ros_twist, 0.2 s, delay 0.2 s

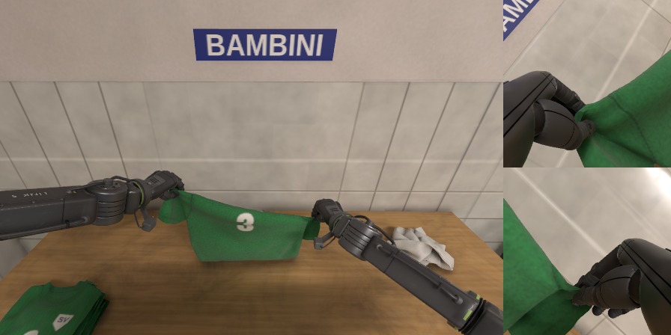R 690 -191 1023, 54 8 -84, 83 14 55, 0, tips 14 37 105, 19 46 107, 3 39 106, -11 38 102, -23 40 92. L 661 196 1126, 54 -9 -84, -70 51 -50, 0, tips 11 -44 100, 15 -50 106, 2 -46 104, -11 -42 102, -23 -44 92. Base. Head 0 30. Camera 146 0 1510, 86 0 -50, 0 -100 0

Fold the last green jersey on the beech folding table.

right_twist: {linear: {x: -0.059, y: 0.001, z: -0.042}, angular: {x: 0.00, y: 0.09, z: 0.04}}
right_gripper: {position: 0.000}
right_thumb: {thumb_x: 0.000, thumb_y: 0.000, thumb_z: 0.000}
right_index: {index_x: 0.000, index_y: 0.000, index_z: 0.000}
right_middle: {middle_x: 0.000, middle_y: 0.000, middle_z: 0.000}
right_ring: {ring_x: 0.000, ring_y: 0.000, ring_z: 0.000}
right_little: {little_x: 0.000, little_y: 0.000, little_z: 0.000}
left_twist: {linear: {x: -0.076, y: -0.001, z: -0.049}, angular: {x: 0.00, y: 0.07, z: -0.02}}
left_gripper: {position: 0.000}
left_thumb: {thumb_x: 0.000, thumb_y: 0.000, thumb_z: 0.000}
left_index: {index_x: 0.000, index_y: 0.000, index_z: 0.000}
left_middle: {middle_x: 0.000, middle_y: 0.000, middle_z: 0.000}
left_ring: {ring_x: 0.000, ring_y: 0.000, ring_z: 0.000}
left_little: {little_x: 0.000, little_y: 0.000, little_z: 0.000}
cmd_vel: {linear: {x: 0.000, y: 0.000}, angular: {z: 0.00}}
head: {pan: 0.00, tilt: 0.00}
